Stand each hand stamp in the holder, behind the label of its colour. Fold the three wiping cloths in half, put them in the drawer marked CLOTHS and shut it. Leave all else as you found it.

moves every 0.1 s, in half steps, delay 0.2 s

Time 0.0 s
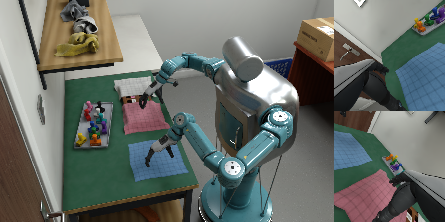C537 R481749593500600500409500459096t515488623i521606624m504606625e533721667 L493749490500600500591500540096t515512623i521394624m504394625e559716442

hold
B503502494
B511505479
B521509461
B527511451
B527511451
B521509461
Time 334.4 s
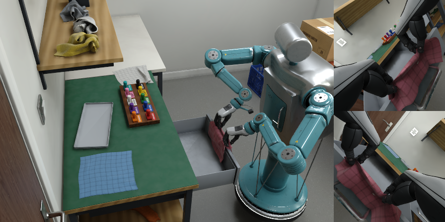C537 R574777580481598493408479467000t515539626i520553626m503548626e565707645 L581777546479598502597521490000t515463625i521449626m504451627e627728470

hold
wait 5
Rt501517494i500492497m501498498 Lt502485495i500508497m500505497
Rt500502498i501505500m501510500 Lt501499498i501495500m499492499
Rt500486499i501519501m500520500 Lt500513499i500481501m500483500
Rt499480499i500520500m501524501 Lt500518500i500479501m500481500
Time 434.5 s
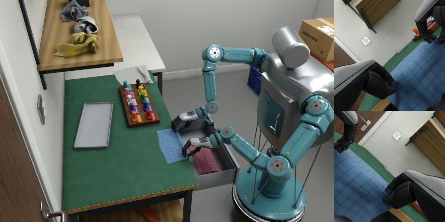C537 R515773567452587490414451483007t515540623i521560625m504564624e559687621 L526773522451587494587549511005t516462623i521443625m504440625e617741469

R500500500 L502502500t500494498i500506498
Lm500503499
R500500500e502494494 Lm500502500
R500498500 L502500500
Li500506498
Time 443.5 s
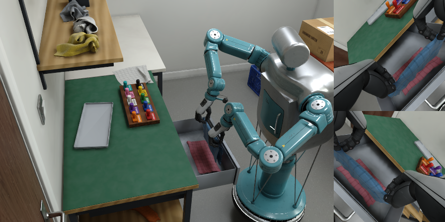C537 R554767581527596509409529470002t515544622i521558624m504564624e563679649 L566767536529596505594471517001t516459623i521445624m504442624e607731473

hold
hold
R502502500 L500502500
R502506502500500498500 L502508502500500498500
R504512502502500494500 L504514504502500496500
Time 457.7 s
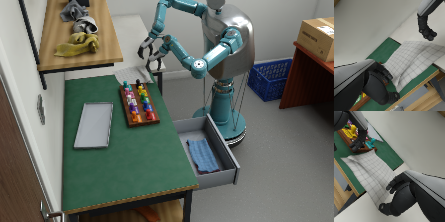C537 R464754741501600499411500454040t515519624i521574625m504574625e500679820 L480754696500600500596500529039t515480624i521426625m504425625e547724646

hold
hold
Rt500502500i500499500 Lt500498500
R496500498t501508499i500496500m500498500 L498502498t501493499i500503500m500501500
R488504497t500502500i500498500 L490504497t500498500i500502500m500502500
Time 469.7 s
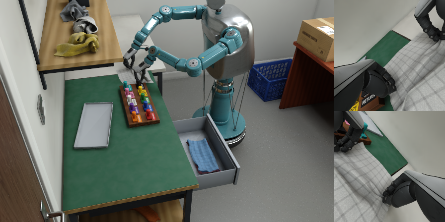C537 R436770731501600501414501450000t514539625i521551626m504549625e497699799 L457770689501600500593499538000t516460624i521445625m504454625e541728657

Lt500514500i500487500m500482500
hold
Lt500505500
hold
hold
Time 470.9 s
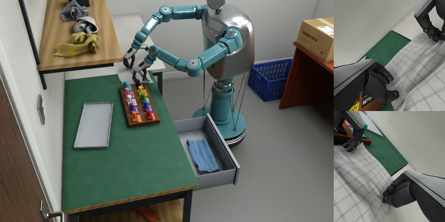C537 R436769731501600501414501450000t514539625i521551626m504549625e497699799 L457769689501600500593499538030t515476624i521431626m504431625e541727657

R500494500 L500492500
R500492500 L500492500
R500492500 L500494500500500502500
R500494500 L500494500
R500494500498500500500 L500494500
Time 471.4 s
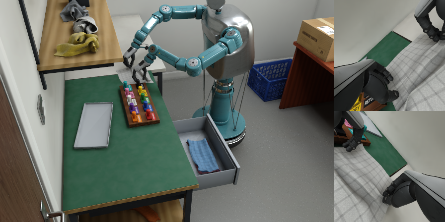C537 R436767731500600501414501450000t514539625i521551626m504549625e497698800 L457767689501600500593499538030t515476624i521431626m504431625e540727657

R500494500 L498492500
R500496500 L498494500
R500496498 L500496500
L500498500
L500498500
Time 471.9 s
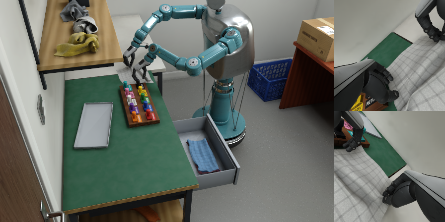C537 R436766731500600500414500450000t514539625i521551626m504549625e497697801 L456766689500600500593500538030t515476624i521431626m504431625e540726657

hold
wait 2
Rt502508497i499496498m500501499
Rt501497499i500507500m500510501
Rt501487500i500516500m500518501
Rt501484500i500519500m500518501
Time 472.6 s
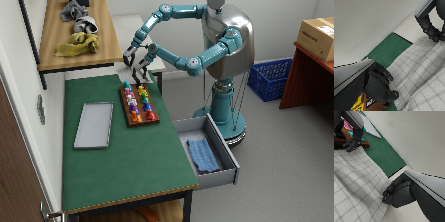C537 R436765731500600500414500450000t514539625i521552626m504550624e497697800 L457765689500600500593500538030t515476624i521431626m504431625e540726657

Rt500487500i500514500
Ri500506500
hold
hold
hold
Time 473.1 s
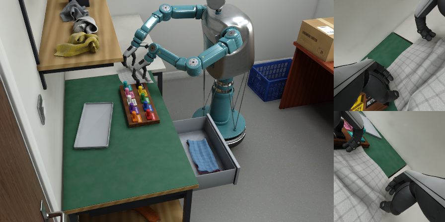C537 R436765731500600500414500450031t515524624i521570626m504570626e497697800 L457765689500600500593500538030t515476624i521431626m504431625e540726657

hold
R500500500500502502500
hold
R502500502500502500500
hold
R502500502500502500500
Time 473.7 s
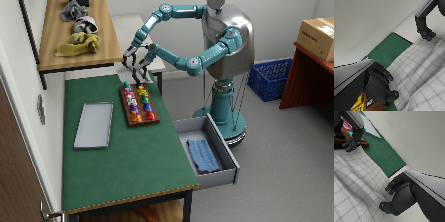C537 R436765731500600500413500450032t515523624i521571626m504570626e497696800 L457765689500600500593500538030t515476624i521431626m504431625e540726657

R502500500500504500500
hold
R502502500500502500500
R502502500500502500500
R502500500500504500500
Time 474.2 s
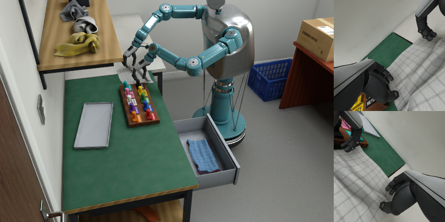C537 R436765731500600500412500453032t515523624i521571626m504570626e497696801 L457765689500600500593500538030t515476624i521431626m504431625e540726657

R502500500
R502500500502502500500
R502502502500504500500
hold
R500500500500502500500
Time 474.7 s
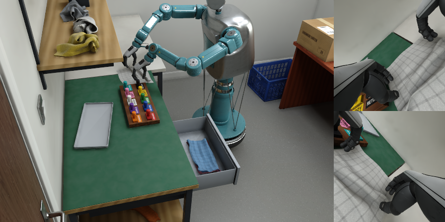C537 R437766731500600500411500455032t515523624i521571626m504570626e497695800 L457765689500600500593500538030t515476624i521431626m504431625e540726657

R500500500
hold
hold
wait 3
R502504500500502502500
R502506500498502504500
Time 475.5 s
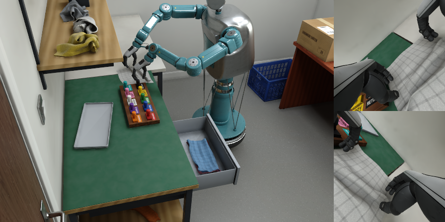C537 R437766731500600500410500456032t515523624i521571626m504570626e497695800 L457765689500600500593500538030t515476624i521431626m504431625e540726657

R502508500
R500508502498502502500
R500510502498502502500
R500508502498502504500
R500508502498502504500
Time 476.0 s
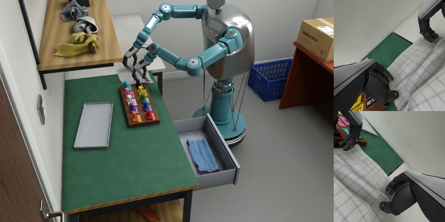C537 R437767731498600499410498457032t515523624i521570626m504570626e497696801 L457765689500600500593500538030t515476624i521431626m504431625e540726657

R500508500498502504500
R500508500498502502500
R500506502498502502500
R500504502
hold
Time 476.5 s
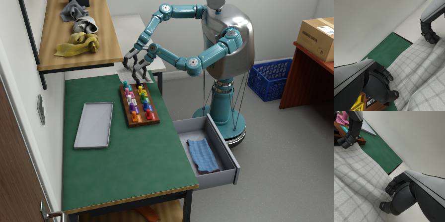C537 R437769732495600497409494459032t515523624i521570626m504570626e497696802 L457765689500600500593500538030t515476624i521431626m504431625e540726657

hold
hold
R500502500
R500504500
R500506500
R500508500
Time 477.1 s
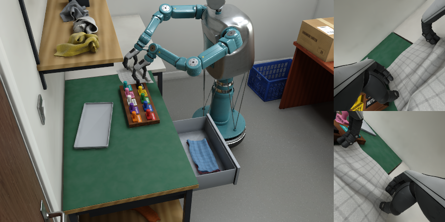C537 R437770732494600497409493460032t515523624i521570626m504570626e497697802 L457765689500600500593500538030t515476624i521431626m504431625e540726657

R498508500
R500510500502500502500
R500510500
hold
Rt500500501
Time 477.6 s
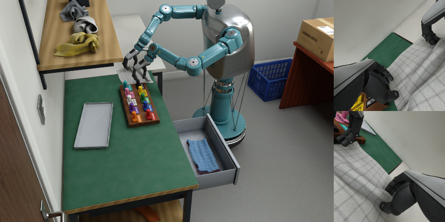C537 R437771732493600498409493460032t515523624i521570626m504570626e497697801 L457765689500600500593500538030t515476624i521431626m504431625e540726657

R500508502
hold
hold
R500508500
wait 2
Rt500506500i500494500m500494500
hold
R500506502t500506500i500494500m500494500
Rt500506500i500494500m500494500
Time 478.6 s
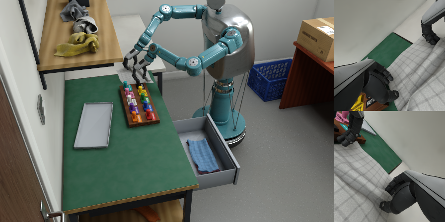C537 R437771732493600498409493460027t515525625i521568626m504567626e497697801 L457765689500600500593500538030t515476624i521431626m504431625e540726657

Rt500505500i500494500m500494500
Rt500505500i500494500m500494500
Rt500505500i500493500m500494500
Rt500506500i500493500m500494500
Rt500506499i500493499m500494499
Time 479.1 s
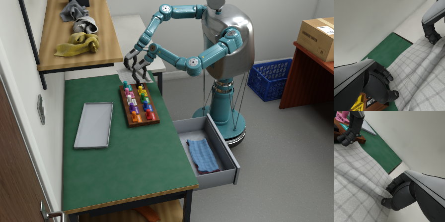C537 R437771732493600498409493460010t515533625i521559626m504558626e497697801 L457765689500600500593500538030t515476624i521431626m504431625e540726657

Rt500506500i500492499m500493500
R500506500t500506500i500493499m500494500
Rt500501499m501494499
Rt501509498i499493498
Rt502515495i498491496m501493496
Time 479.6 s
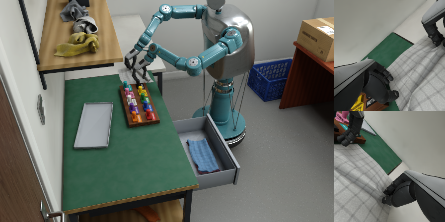C537 R437771732493600498409492460000t515537626i522552626m503551627e497697801 L457765689500600500593500538030t515476624i521431626m504431625e540726657

R500506500t502520494i498489496m500493496
hold
hold
hold
hold
hold
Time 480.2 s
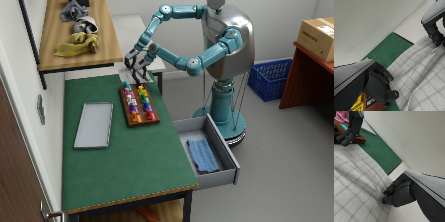C537 R437771732493600498409493460000t514537626i522551626m503550626e497697801 L457765689500600500593500538030t515476624i521431626m504431625e540726657

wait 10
R502502500500500498500
R502496500500498498500
R500488500500498498500
R500482500500498496500
R500478502502498496500
R500478502502496496500
R502480500
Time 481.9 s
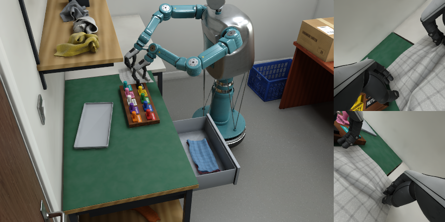C537 R437769732495600498409495459000t514537626i522551626m503550626e497696802 L457765689500600500593500538030t515476624i521431626m504431625e540726657

R500482500502498496500
R500484500
R500486500500498498500
hold
R500498500
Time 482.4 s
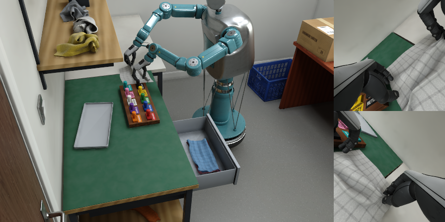C537 R437764732498600499410498456000t514537626i522551626m503550626e497694802 L457765689500600500593500538030t515476624i521431626m504431625e540726657

hold
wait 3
Lt500505500i500495500m500495500
Lt500510500i500490500m500490500
L498500502498502500500
R500500500500498500500 L498500504
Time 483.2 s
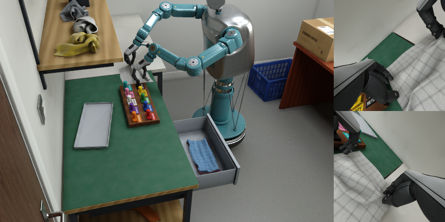C537 R437763732499600499410498456000t514537626i522551626m503550626e497693803 L457765689500600500593500538035t515478624i521429626m504428625e540726657

R500500500500496500500 L496502506500504500500
R500500500500496500500 L497502508500506500500
R500500500500496500500 L495502508500506500500
R500500500502496500500 L495502508500506500500
R500500500502496500500 L497504508500506500500
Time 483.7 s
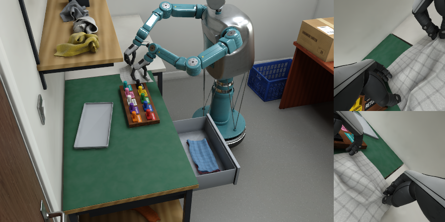C537 R437763732499600499411498454000t514537626i522551626m503550626e497693803 L456766690500600500594500534050t515486624i521421626m504421625e540726658

R500500500500496500500 L497504508500506500500
R500500500500496500500 L497504508
R500500500 L496504506500504500500
R500500500500498500500 L498506504
L500510502
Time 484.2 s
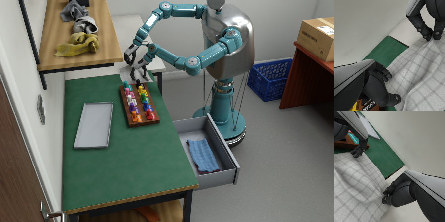C537 R437763732499600500413499450000t514537626i522551626m503550626e497694803 L455766692500600500595500530050t515486624i521421626m504421625e539726659

L500510502
L500508502
L500508502
L500508502
L500508502
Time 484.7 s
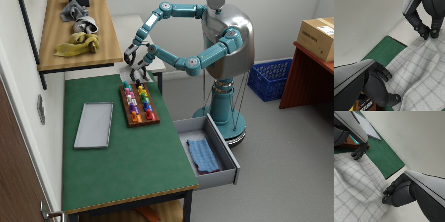C537 R437763732499600499413499450000t514537626i522551626m503550626e497694803 L455769693500600500596500529050t515486624i521421626m504421625e539727660

L500506502
L500504500
hold
hold
hold
hold
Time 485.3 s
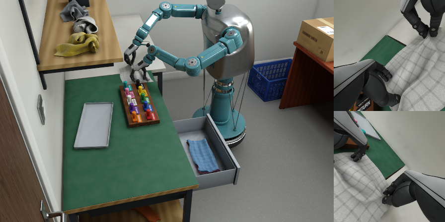C537 R437763732499600499413499450000t514537626i522551626m503550626e497694803 L454770693500600500596500529050t515486624i521421626m504421625e539728660

L500502500
L500504500
L500508500
L500510500500500502500
L500510500
L500512500i500499500
hold
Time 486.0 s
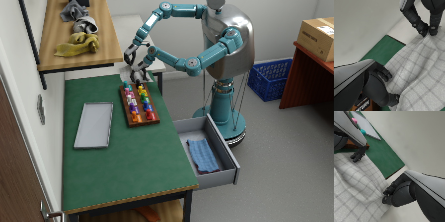C537 R437763732499600499413499450000t514537626i522551626m503550626e497694803 L454771693500600500596500529050t515486624i521422626m504421625e540728660

hold
L500510500
Lt501499500i501498500m501499500
L500508500
hold
L500506500
Lt501499500
Li500498500
Lt502499500
Lm500500501
R498500500
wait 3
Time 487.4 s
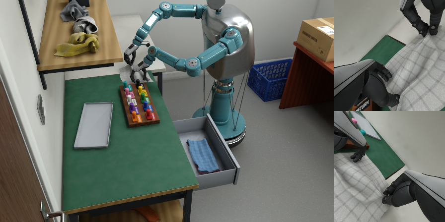C537 R437762732499600499413498450000t514537626i522551626m503550626e497694803 L454771693499600500596501529051t515486624i521420625m504421625e540729660

Lt500495500i500505500m500505500
hold
Li500505500
Lt500495500i500505500m500501500
Li500505500
Li500505500
L500506500t500495500i500505500
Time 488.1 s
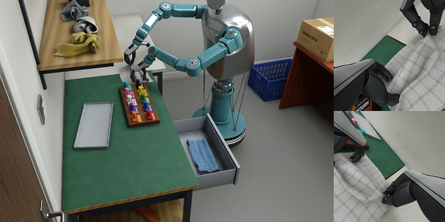C537 R437763732499600499413499450000t514537626i522551626m503550626e497694803 L454771693499600500596501529045t515484624i521425625m504423626e540729660

Li500505500
Lt500494500i500505500
Lt501499500i500505500
Li500506500
Li500506500
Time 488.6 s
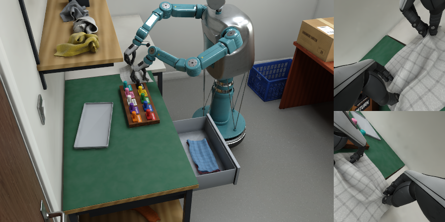C537 R437762732499600499413499450000t514537626i522551626m503550626e497694803 L454771693499600500596501529041t514483625i521432626m504422626e540729660

L500504500i500507500
L502506500t500495499i500504498m500502499
Lt501488498i499508497m500505499
Lt501483497i499511496m500506499
Lt501483497i499509497m500505499
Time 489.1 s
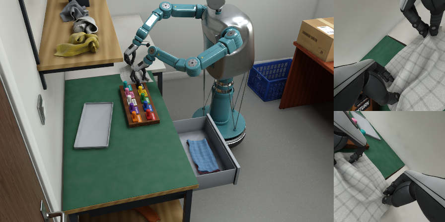C537 R437763732499600499413499450000t514537626i522551626m503550626e497694803 L454771693499600500596501529036t515481624i521437626m504424625e540729660

Li500507498m500504499
L500504500t500493498i500505499m500505499
L500506500i500505500
Lt500496499m500504500
Lt500496499i500505499m500504500
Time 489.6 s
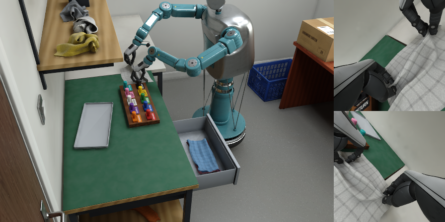C537 R437763732499600499413499450000t514537626i522551626m503550626e497694803 L454772693499600500596501529010t516464621i521448623m504431624e540729660

Lt500494499i500505498m500504500
L502508500t501493499i500506498
Li499507498m500503500
L502506502t501493498
Lt501492498i499508498m500503500
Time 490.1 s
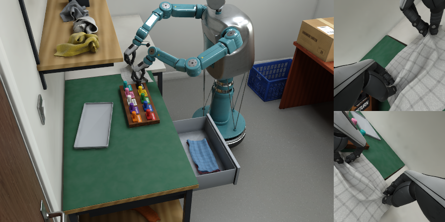C537 R437762732499600499413499450000t514537626i522551626m503550626e497694803 L454772693499600500596501529006t516463622i521449623m504436624e540729660

Lt501491497
Lt501490497i500509497m500502500
Lm500502500
Lt501489497i499509497
Li499510497m500502500
L502506502t501488496i499510496
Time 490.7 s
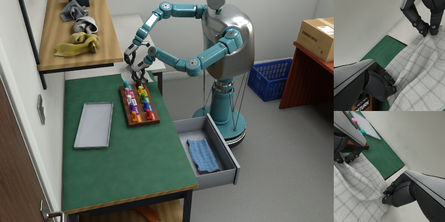C537 R437763732499600499413499450000t514537626i522551626m503550626e497694803 L454771693499600500596501529003t515464623i521450625m504440624e540729660

Lt502487496i499511496m500502500
hold
R500500500
Lt502486495i499511495m500502499
hold
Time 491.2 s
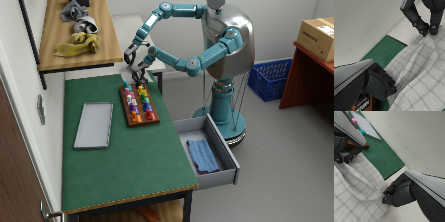C537 R437763732499600499413499450000t514537626i522551626m503550626e497694803 L454771693499600500596501529002t515464623i521451625m504443624e540729660

Lm500501500
Li497511495
hold
Lt501486496
hold
Li499512495
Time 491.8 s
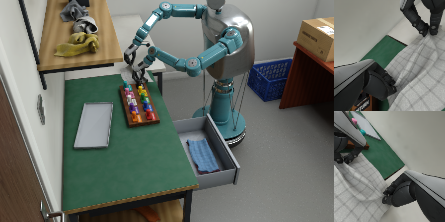C537 R437762732499600499413499450000t514537626i522551626m503550626e497694803 L454771693499600500596501529001t515463623i521451625m504444624e540729660

Lm500501500
hold
Lt502486495
Lt502485495i497513495m500501500
hold
hold
